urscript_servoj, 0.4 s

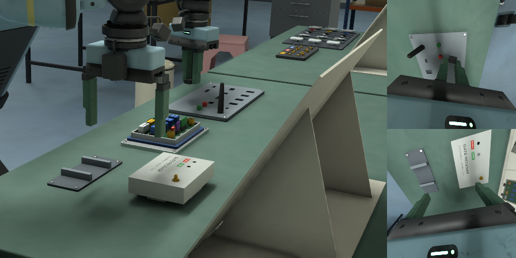R joints 133 39 -96 78 -83 92 -54, 610 -268 114, 1 0 -100, 100 5 1, 109. L joints 136 49 -103 111 -83 84 -42, 489 232 75, 0 0 -100, -98 22 0, 17. Torso joints 326. Base. Camera 1104 -1095 412, -39 87 -30, 90 43 5
servoj([2.3205, 0.6800, -1.6758, 1.3664, -1.4400, 1.6025, -0.9394]) # right
rq_move(1) # right
servoj([2.3724, 0.8591, -1.7922, 1.9400, -1.4431, 1.4713, -0.7335]) # left
rq_move(216) # left
set_torso([0.326])
set_base([0.000, 0.000, 0.0000])

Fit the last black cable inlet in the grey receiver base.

servoj([2.3188, 0.6804, -1.6761, 1.3673, -1.4404, 1.6007, -0.9392]) # right
servoj([2.3810, 0.6550, -1.7678, 1.8951, -1.4028, 1.4554, 0.0130]) # left
rq_move(255) # left
set_base([0.000, 0.000, -0.0002])
